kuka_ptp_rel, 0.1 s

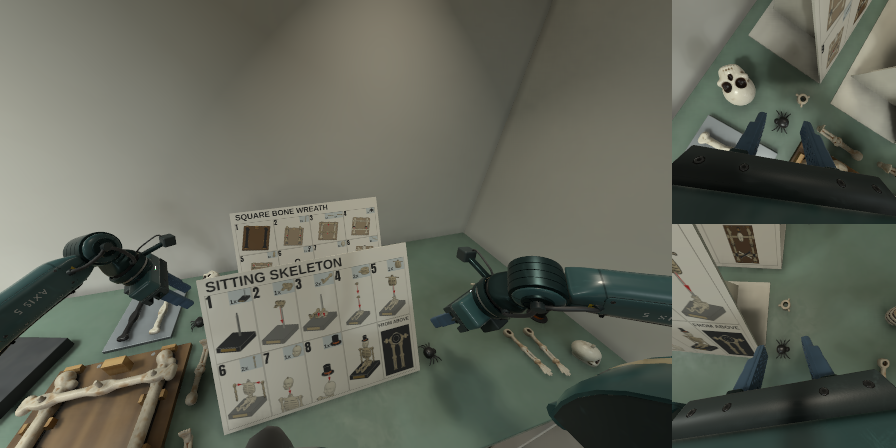R joints 43 97 -64 139 -118 51 35, 346 -327 138, 42 11 -90, 30 -95 2, 48. L joints 57 43 -52 74 -97 79 -49, 570 253 112, 14 -40 -90, -94 -34 1, 48. Torso joints 493. Base. Camera 115 -21 570, 81 -21 -55, -25 -97 0

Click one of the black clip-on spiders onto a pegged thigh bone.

R: PTP_REL {A1 -1.13, A2 -0.88, A3 -1.11, A4 -0.91, A5 -2.28, A6 -1.14, A7 0.73}
L: PTP_REL {A1 -0.81, A2 -0.36, A3 -0.25, A4 -0.65, A5 -0.30, A6 -1.04, A7 -0.60}
